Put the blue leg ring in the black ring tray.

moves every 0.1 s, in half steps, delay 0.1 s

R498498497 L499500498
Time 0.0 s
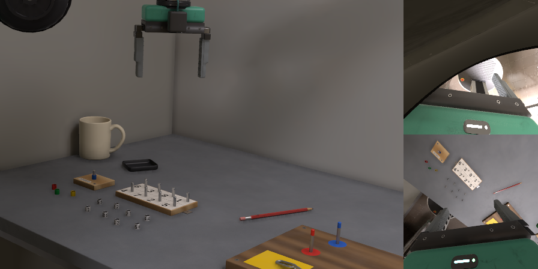C514 R486548566500600501596500527110e527455491 L319620516500600500596501526110e265589445

R498502497 L499504498
R498512497e501516502 L499514498e500516500
R499528498e500532500 L499528498e500532500
R499542498e501544502 L499542498e500542500
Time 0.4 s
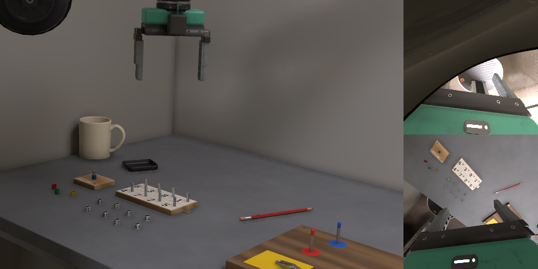C514 R486552566500600501596500527110e527458491 L319624516500600500596501526110e265592445

R499550498e501546506 L499550498e501542497
R498546497e500546504 L498548497e501542497
R498542497e501544502 L498544497e499542498
R498540497e501544502 L499542498e500542500
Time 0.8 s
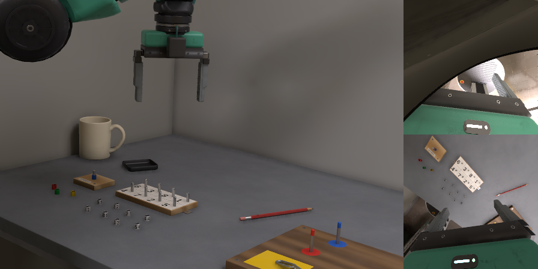C514 R486562566500600501596500527110e527468492 L319634516500600500597501526110e265601444

R498538497e501542502 L499540498e501542502
R499536498e500540500 L499538498e499542503
R499540498e499542503 L499542498e498542501
R499538498e501542502 L499540498e500542500
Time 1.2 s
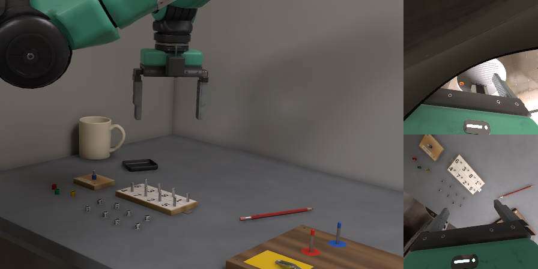C514 R486571566500600501596500527110e527477492 L319643516500600500596501526110e265610445

R498536497e500542500 L499538498e501542502
R498532497e499540498 L499532498e499542503
R498522497e498534497 L499524498e499538505
R499508498
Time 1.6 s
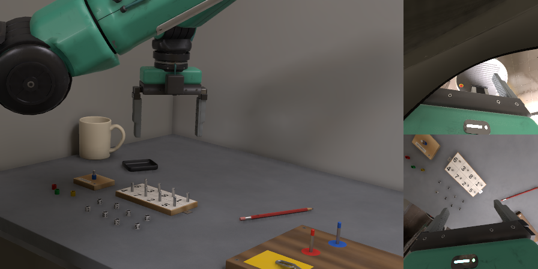C514 R486578566500600501596500527110e527485491 L319650516499600499596501526110e265619445

hold
hold
hold
hold
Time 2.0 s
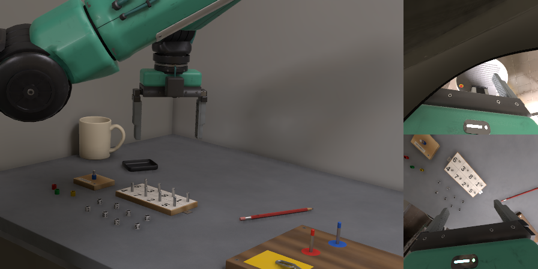C514 R486578566500600501596500527110e527485491 L319650516500600500596501526110e265619445

R488500507500500500494
R472502520500500500475
R454504540e498522565
R438508556500500500481e494530586
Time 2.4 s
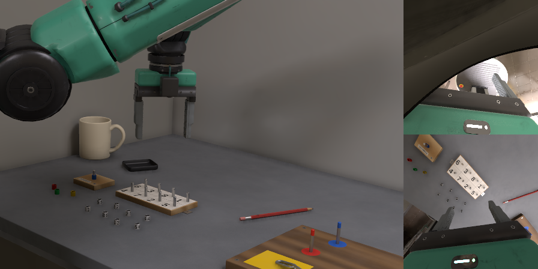C514 R480579571500600501596500527085e527488498 L319650516499600500596501526110e265619445

R427510562e495548597 L499500498
R427510562502500499481e481534596
R428512564502502499500e455496599
R421518568502502499483e429470605
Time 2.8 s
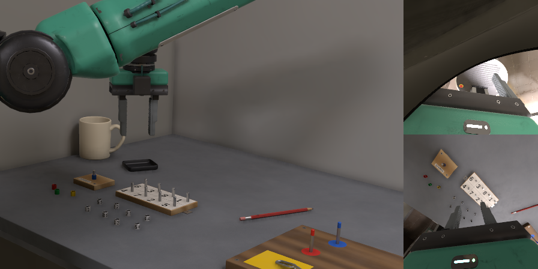C514 R466582584501600500596499526047e522492518 L319650516499600500597501526110e265619445

R419528572e418472607
R420540569e415486601
R434554558e425502591
R450566545e436516578
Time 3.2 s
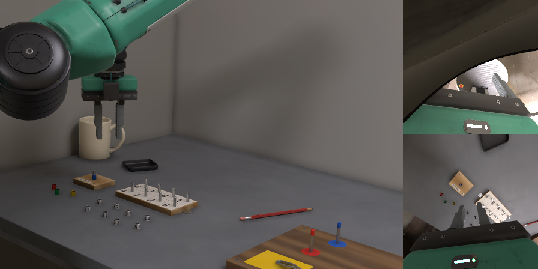C514 R449590598501600500597499526030e504489539 L319650516500600499596501526110e265619445

R467562528e456520557
R484548512e476520534
R494524501e488510516
R501508497e494504506
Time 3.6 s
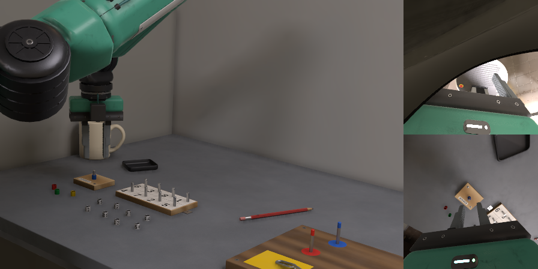C514 R445601602500600500597500526030e498492547 L319650516500600499596501526110e265619445

hold
R499498498
hold
hold
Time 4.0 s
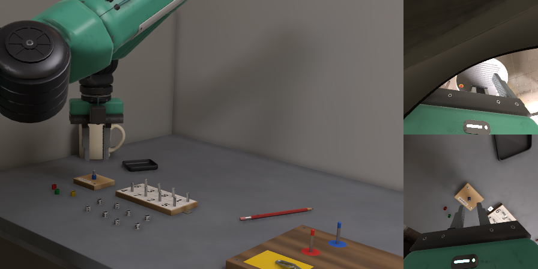C514 R445601602500600500597500526030e498492547 L319650516500600499596501526110e265619445

hold
R500496496
hold
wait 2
R497510502
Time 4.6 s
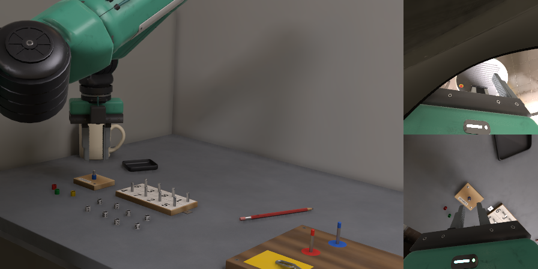C514 R445601602500600500597500526030e498492547 L319650516500600500596501526110e265619445

R493524504
R493538504
R497544502500500500494
R499536498
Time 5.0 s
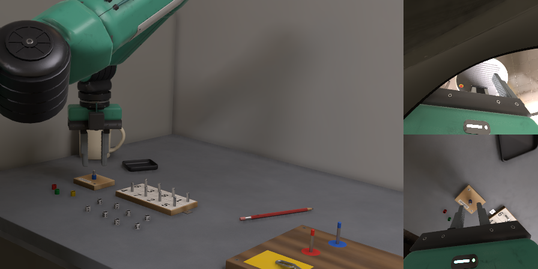C514 R444607603500600500597500526029e495495551 L319650516500600500596501526110e265619445

R499522498
hold
hold
hold
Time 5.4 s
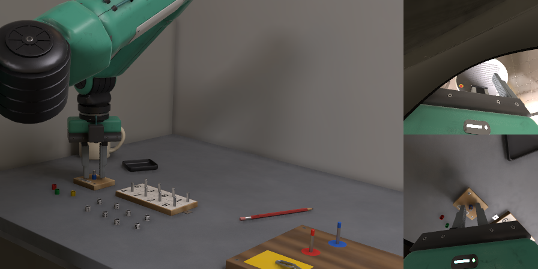C514 R443611603500600500597500526024e495496552 L319650516500600500596501526110e265619445

R501498497500500500484
hold
hold
R499498498
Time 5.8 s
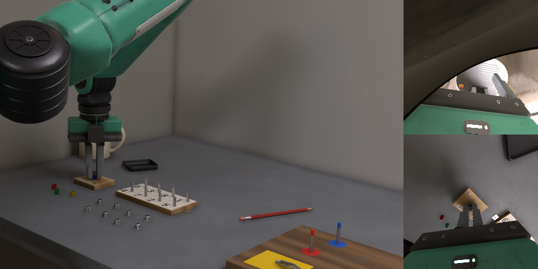C514 R444612603500600500597500526009e495496552 L319650516500600500596501526110e265619445

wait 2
R499494498
R499490498
R499482498
R500476496
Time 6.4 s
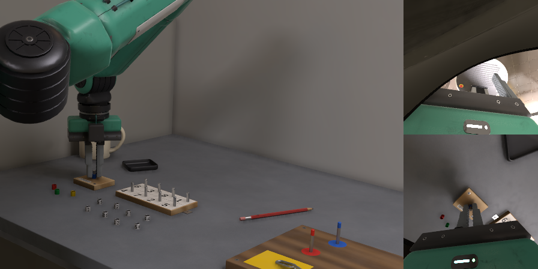C514 R443610603500600500597500526009e495496552 L319650516500600499596501526110e265619445

R500470496
R500468500
R508466514
R520468530
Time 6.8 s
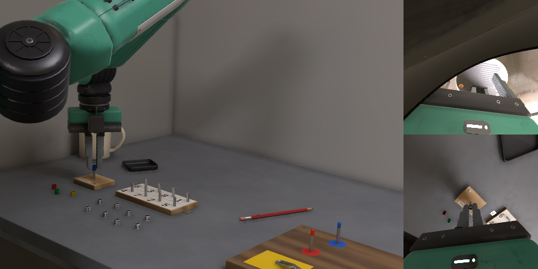C514 R444605603500600500597500526009e497494549 L319650516500600500596501526110e265619445

R532480553
R544492569
R550498580
R552498583
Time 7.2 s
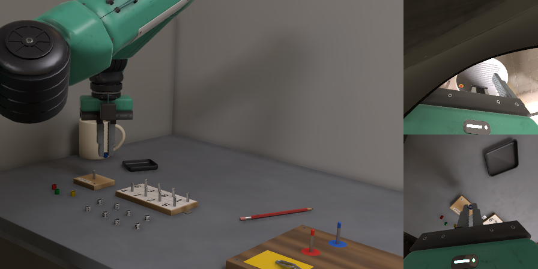C514 R451601616500600500597500526009e497498551 L319650516500600500596501526110e265619445

R552496583
R549500578
R539514565
R530530549
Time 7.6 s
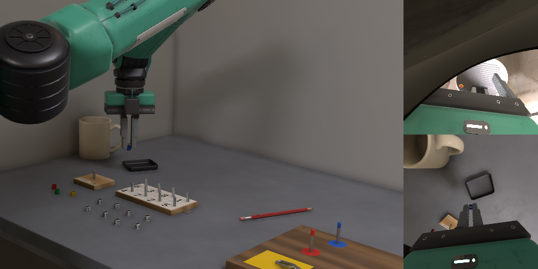C514 R462602634500600499597500526009e493505557 L319650516500600500596501526110e265619445

R518534527
R508526509
R500512500
hold
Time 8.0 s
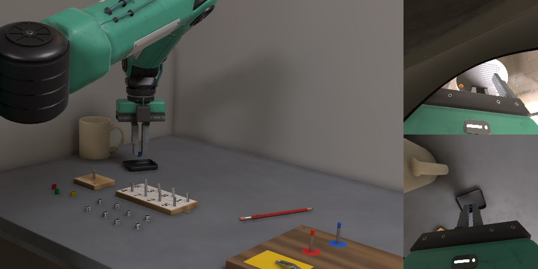C514 R465609639500600499597500526009e491510560 L319650516500600500596501526110e265619445

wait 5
R498496497
hold
hold
hold
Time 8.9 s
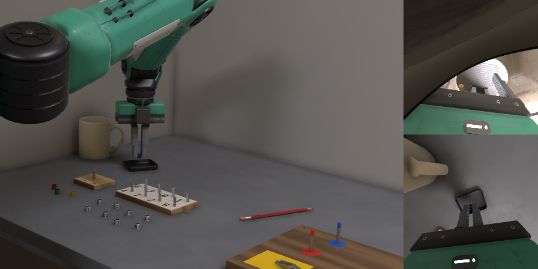C514 R465609639500600500597500526009e491510560 L319650516500600500596501526110e265619445

R499506498
R499512498e487504510
R498518497e483500510
R498516497e481498511
R501512497e483500510
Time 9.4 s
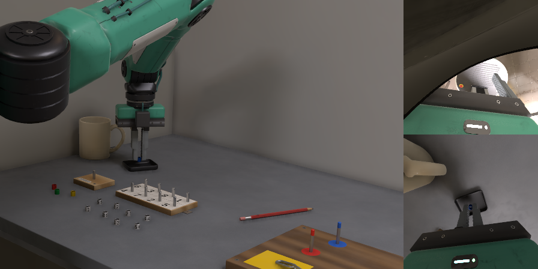C514 R465612639500600500597500526009e489510562 L319650516500600500596501526110e265619445

R499506498e486500508
R499502498e491502505
Re495502503
R501498497
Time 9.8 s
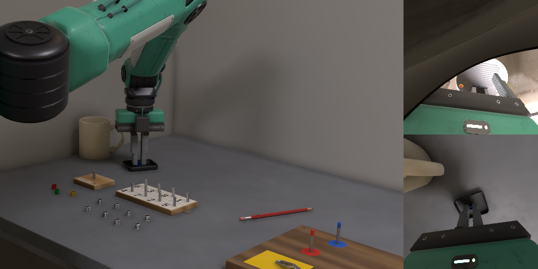C514 R465614639500600500597500526009e487509562 L319650516500600500596501526110e265619445

hold
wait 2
R499498498500498500509
hold
hold
